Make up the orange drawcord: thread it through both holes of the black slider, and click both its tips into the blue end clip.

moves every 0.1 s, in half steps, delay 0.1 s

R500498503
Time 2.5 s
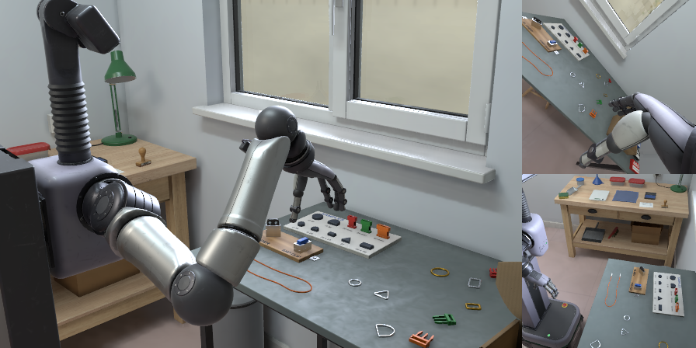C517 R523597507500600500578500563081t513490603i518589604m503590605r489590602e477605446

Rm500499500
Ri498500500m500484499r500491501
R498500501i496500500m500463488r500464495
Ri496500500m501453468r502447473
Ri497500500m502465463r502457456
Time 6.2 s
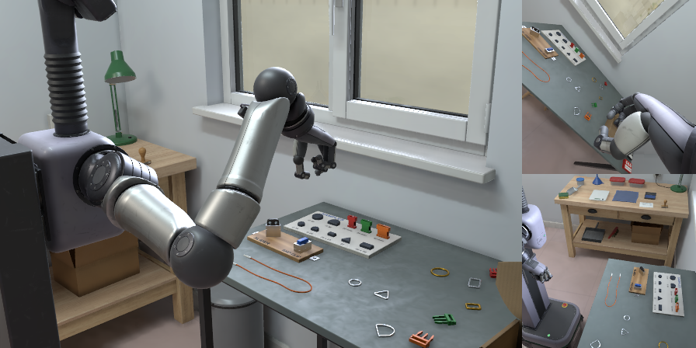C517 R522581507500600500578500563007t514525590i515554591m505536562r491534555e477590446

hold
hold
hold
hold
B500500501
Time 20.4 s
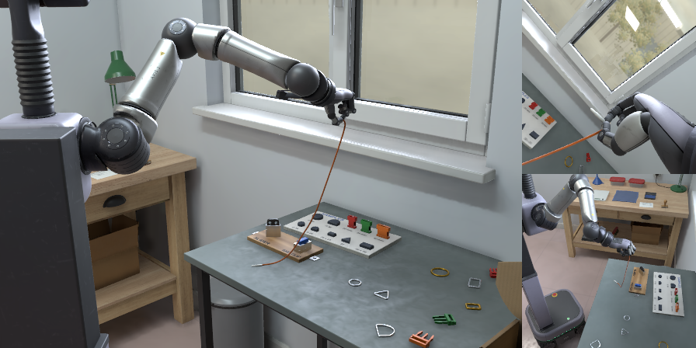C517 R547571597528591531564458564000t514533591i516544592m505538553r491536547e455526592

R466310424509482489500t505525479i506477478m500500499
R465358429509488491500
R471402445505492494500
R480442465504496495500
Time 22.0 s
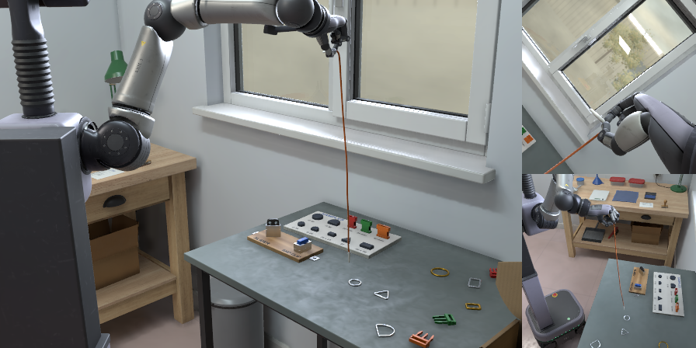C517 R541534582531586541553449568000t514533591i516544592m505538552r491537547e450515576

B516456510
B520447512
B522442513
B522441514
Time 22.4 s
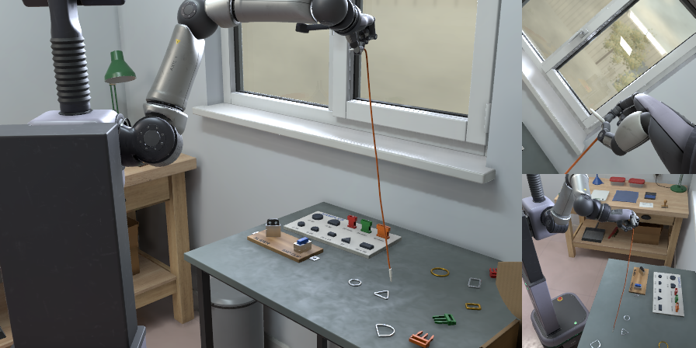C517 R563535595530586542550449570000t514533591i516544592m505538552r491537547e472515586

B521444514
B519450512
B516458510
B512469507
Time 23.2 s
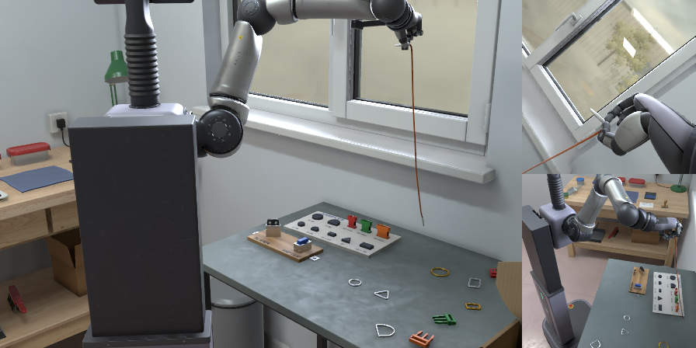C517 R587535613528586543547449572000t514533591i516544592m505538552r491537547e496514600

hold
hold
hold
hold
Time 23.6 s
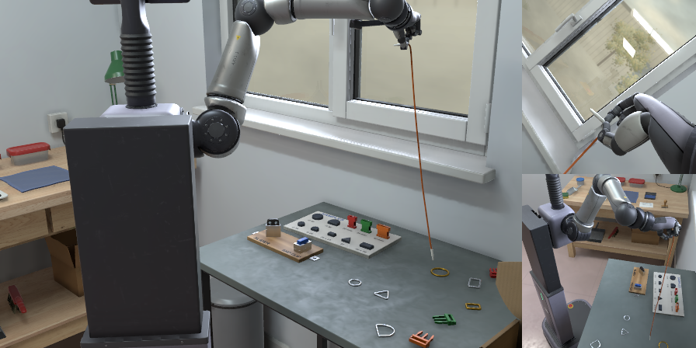C517 R587535612528586543547449572000t514533591i516544592m505538552r491537547e496515599

hold
hold
hold
hold
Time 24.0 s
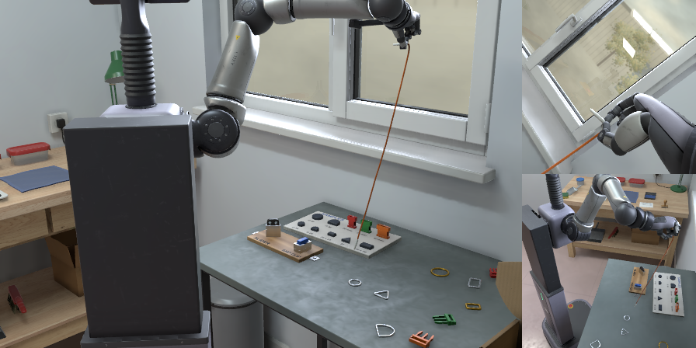C517 R587535612528586543547449572000t514533591i516544592m505538552r491537547e496515599

hold
hold
hold
R495512489491498504500
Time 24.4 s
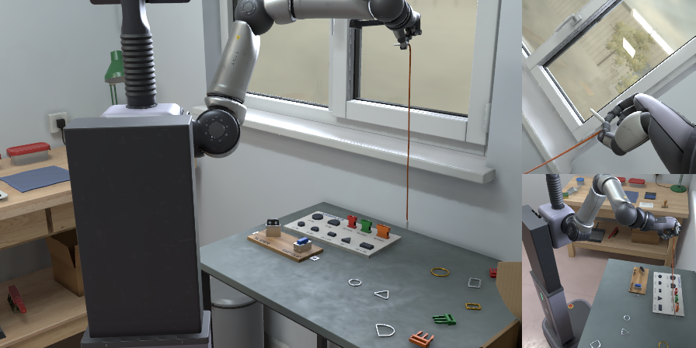C517 R587535612528586543547449572000t514533591i516544592m505538552r491537547e496515599

R489546464469498515500e524516517
R477580428442496533500e543532533
R465592405427500546500e554544543
R460572408434502546500t503515490i504485489e548540534
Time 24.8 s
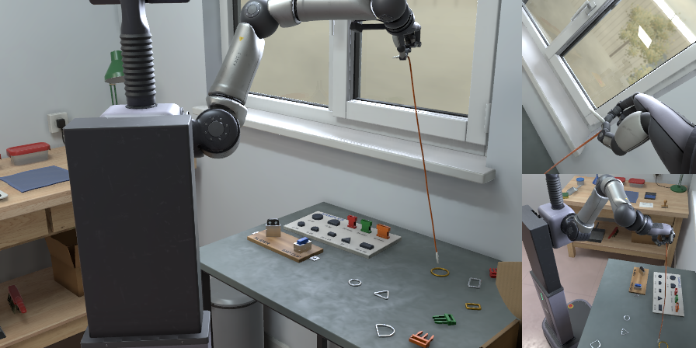C517 R584544604517595525550470581000t514533591i516544592m505538552r491537547e499517602

R468540437456504531500t503518488i504483487
Rt504521485i505481484
R490502490t504522484i505480483
Rt503518488i504483487m500501499
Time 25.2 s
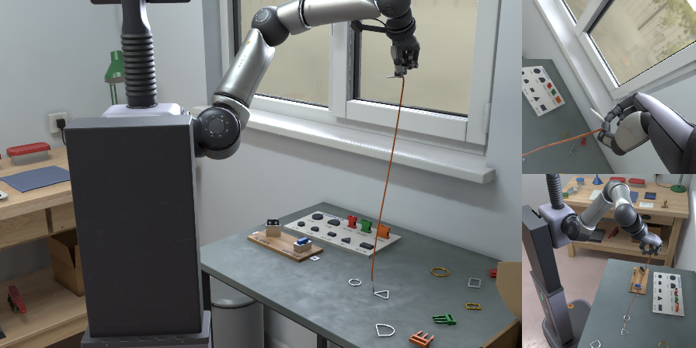C517 R579551593501600500555499584000t514533591i516544592m505538552r491537547e505522606

Rt502514492i503487491
hold
Rt502514491m500500501
hold
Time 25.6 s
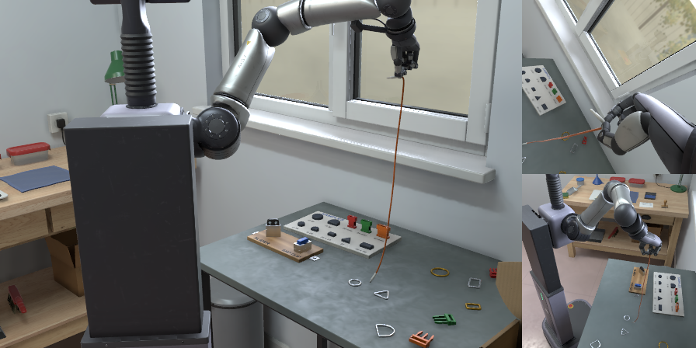C517 R579552593500600500555500584000t514533591i516544593m505539552r491537547e505522606

hold
hold
hold
hold
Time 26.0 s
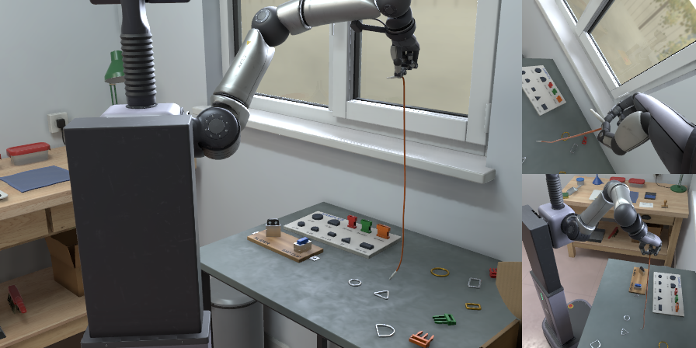C517 R579552593500600500555500584000t514533591i516544593m505538553r491537547e505522606

hold
hold
hold
hold
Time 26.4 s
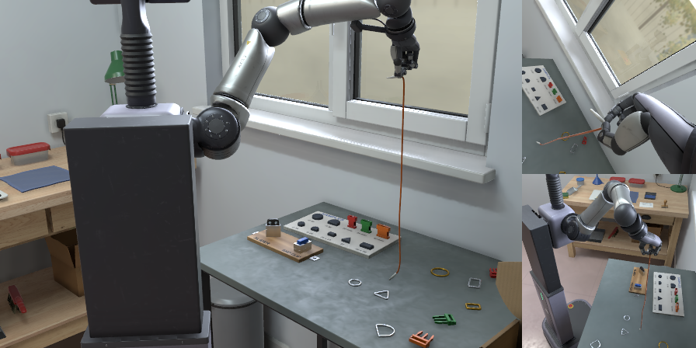C517 R579552593500600500555500584000t514533591i516544593m505538553r491537547e505522606

hold
hold
hold
hold
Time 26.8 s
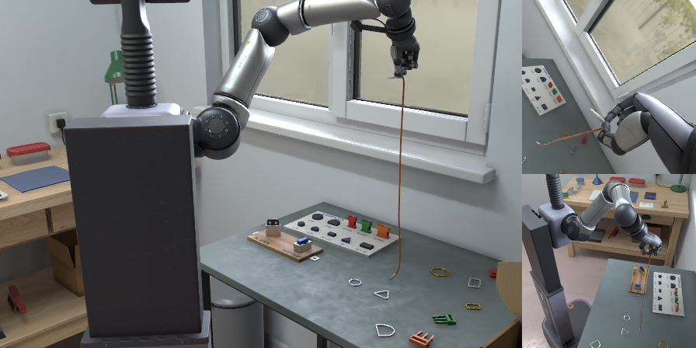C517 R579552593500600500555500584000t514533591i516544593m505538553r491537547e505522606

hold
hold
hold
hold
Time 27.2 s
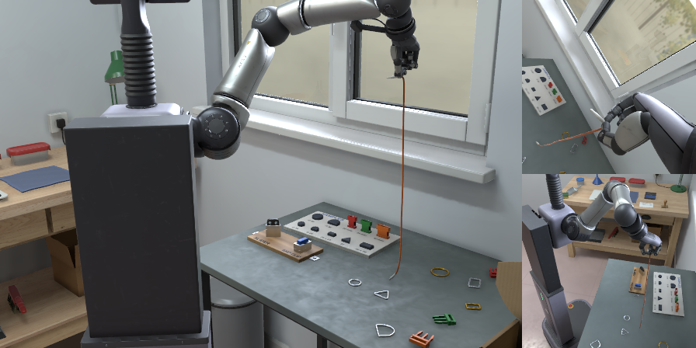C517 R579552593500600500555500584000t514533591i516544593m505538553r491537547e505522606

hold
hold
hold
hold
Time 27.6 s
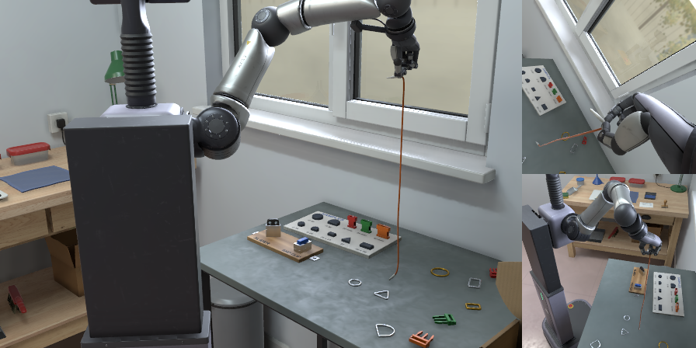C517 R579552593500600500555500584000t514533591i516544593m505538553r491537547e505522606

hold
hold
hold
hold
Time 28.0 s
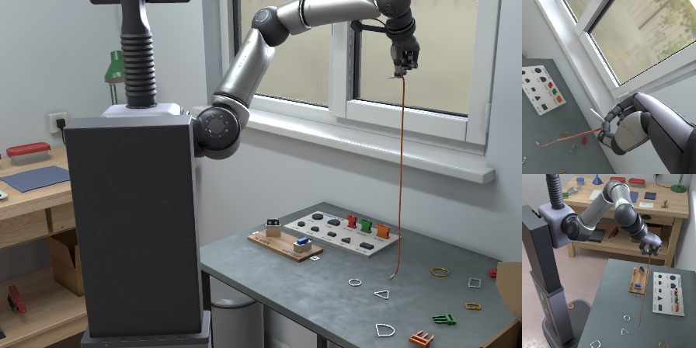C517 R579552593500600500555500584000t514533591i516544593m505538553r491537547e505522606

hold
hold
hold
hold
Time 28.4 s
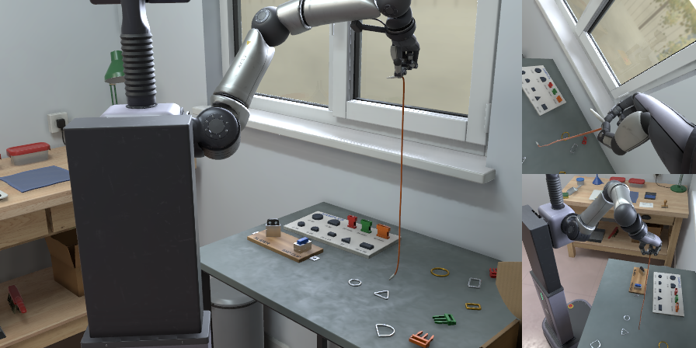C517 R579552593500600500555500584000t514533591i516544593m505538553r491537547e505522606

R485512518501494502500
R471528535501488502500
R452548560501482502500
R437560578500476503500
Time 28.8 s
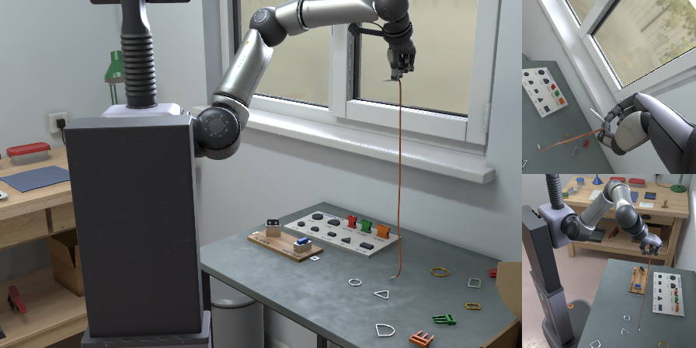C517 R577554596500600501551500586000t514533591i516544593m505538553r491537547e504522608

R430570588501474504500
R428576592501472504500t503516489i504484488
R429580591502470503500t503519487i504482486
R431582590502470503500t504521484i505480483
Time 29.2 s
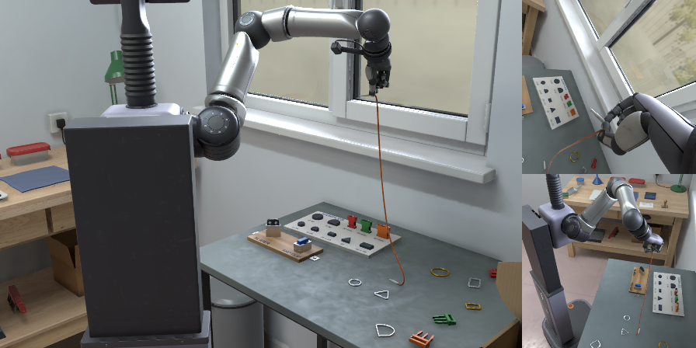C517 R566567611498600501537500593000t514533591i516544593m505538553r491537547e495525618

R431584587502470503500t505523482i506479481
R433586586501472504500t505525480i506477478
R432588584501472504500t505525478i506476476
R432590584501470504500
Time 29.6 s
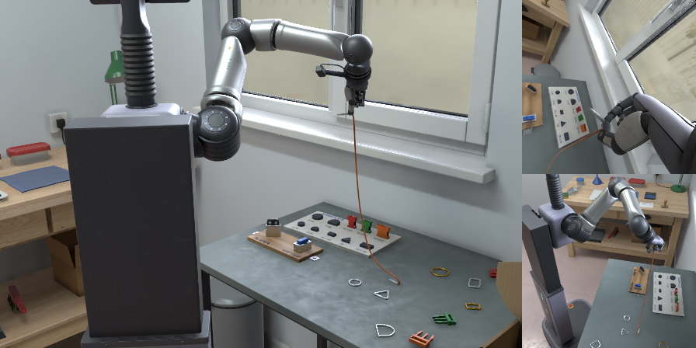C517 R554581626496600501521500598000t514534591i516544592m505538553r491537547e486529625

R434590583501470504500t505523481i506478479
R434588583500470503500t505525479i506476477
R435588585500472503500t505525478
R432588584500472503500
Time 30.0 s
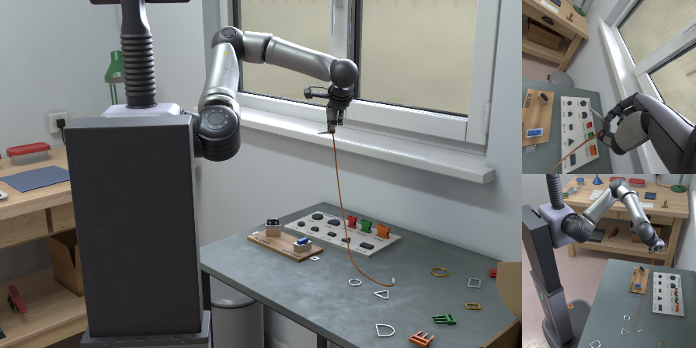C517 R543597641493600500503501600000t514534591i516544593m505538553r491537547e480534631

R432590584501472504500t504522482i505478480
R434588583502470503500t504521483i505479481
R435588585502470503500t505523481i506477479
R435588585501470504500t505525478i506476476
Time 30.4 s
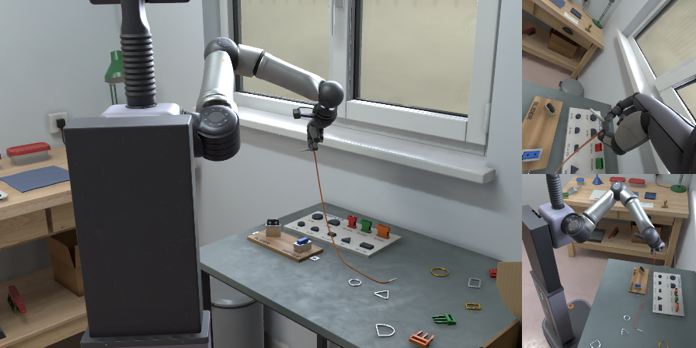C517 R532612655492600498486500599000t514534591i516544593m505538553r491537547e474541636

R432590584500472503500e479558527
R432592581500472503500
R430594578500472503500
R431594575500472503500
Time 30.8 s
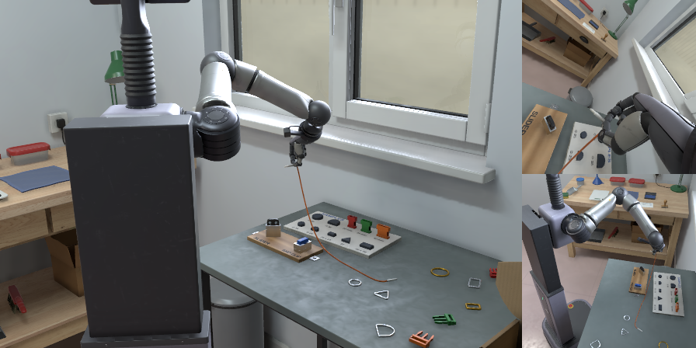C517 R521628670490599496469501595000t514534591i516544593m505538553r491537547e471550641

R431596572501472504500
R432598570500470503500
R430598568500470503500
R429598566500470503500
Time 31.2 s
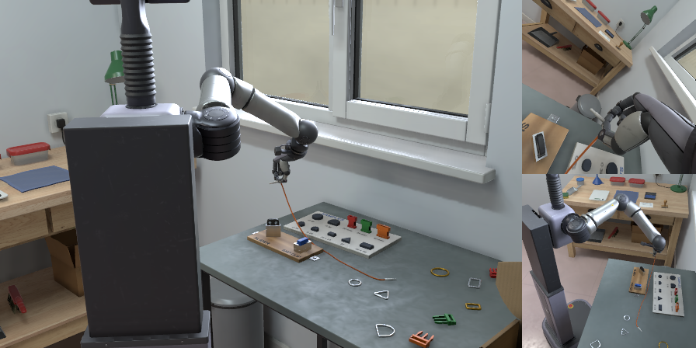C517 R510645682489599493453501588000t514534591i516544593m505538553r491537547e470561644

R433598564500468503500
R440596557500462503500
R465578530501448502500
R496556498501432502500
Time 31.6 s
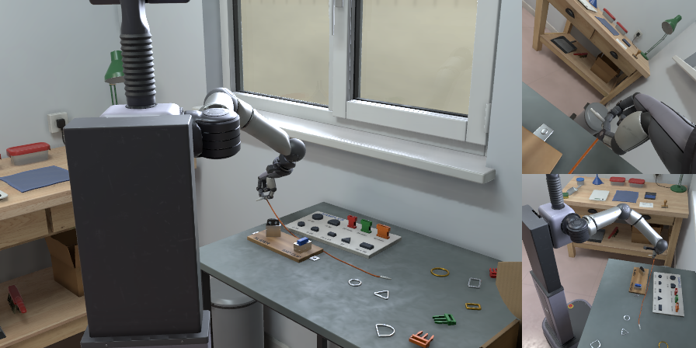C517 R499662693489599490436501577000t515534591i516544593m505538553r491537547e472575646

R523532470501422502500
R537518452500420500500
R543510446500422500500
R541508447500426500500t505524480i506477478
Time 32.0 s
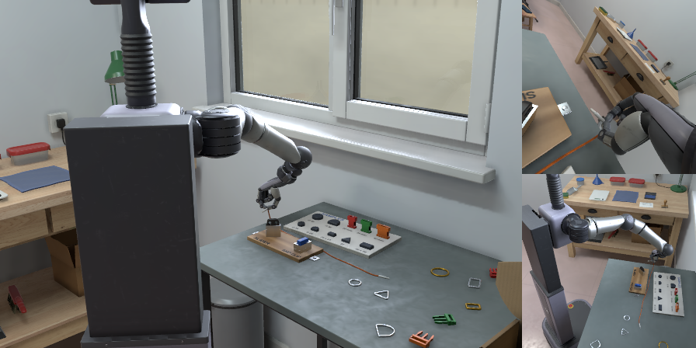C517 R503668687494599486407500537000t515534591i516544593m505538553r491537547e483588645

R531504449500436500500t504521484i505480482m500500499r500500499
R518502453500450500500t503517488i504483487m500500498
R506498467500468500500t502513491i503486490m500500499
hold
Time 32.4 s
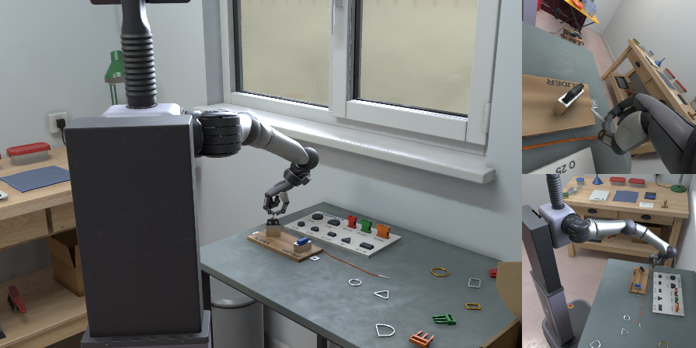C517 R508669680499599485400500507000t514534591i516544593m505538551r491537546e486591644

Rt502514491m500500501r500500501
hold
hold
R499498498
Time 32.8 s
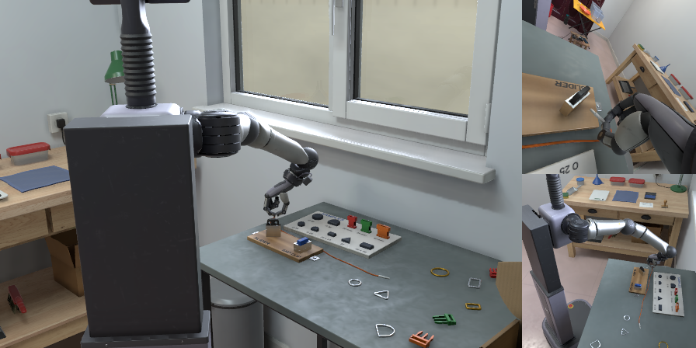C517 R508669679499599484400500503000t514533591i516544593m505538552r491537546e486591644

hold
hold
hold
hold
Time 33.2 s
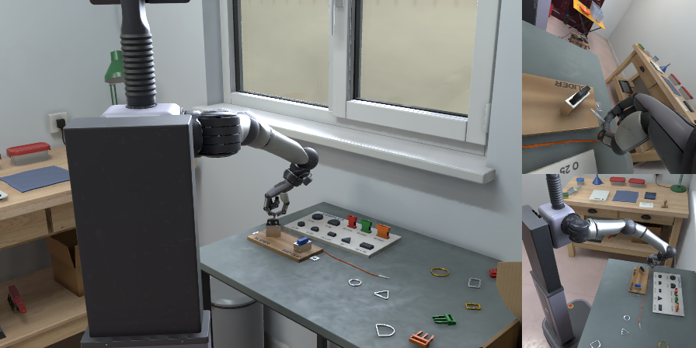C517 R508669679499599484400500503000t514533591i516544593m505538552r491537547e486591644

R499498496
hold
hold
hold
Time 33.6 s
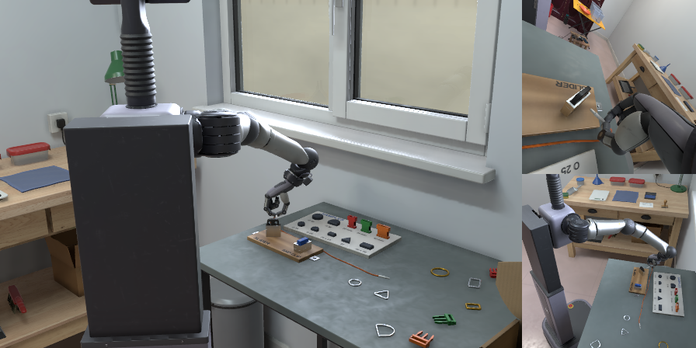C517 R508669679499599484400500503000t514533591i516544593m505538552r491537547e485591644

R498500490502500499500
R496500481503498500500
R496500473504498499500
R496498473
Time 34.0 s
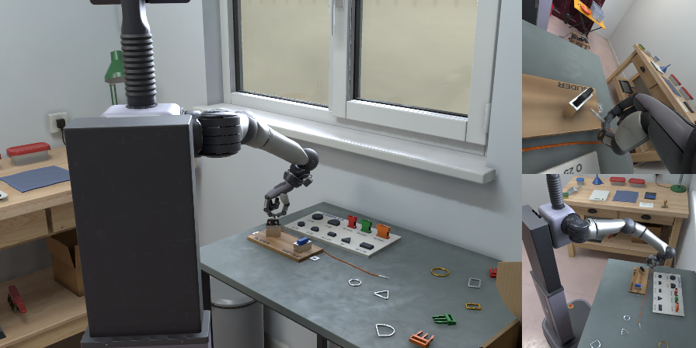C517 R508670677499599486400500502000t514533591i516544593m505538552r491537547e483590644

R496498476502498499500
R498498480
R499498481
R499498481
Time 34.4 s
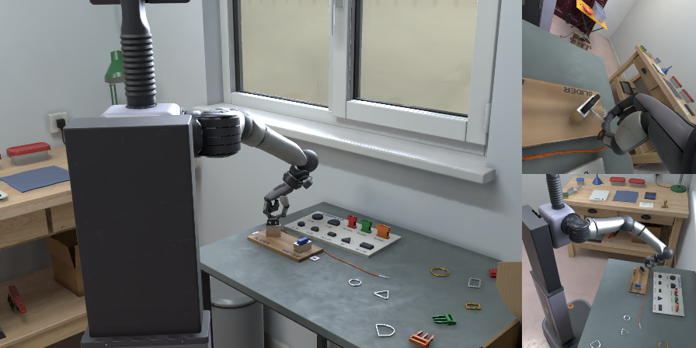C517 R508670673500599487400500501000t514533591i516544593m505538552r491537547e481589645

R498498477e483498500
R496498473e481500501
R494498470
R493498473
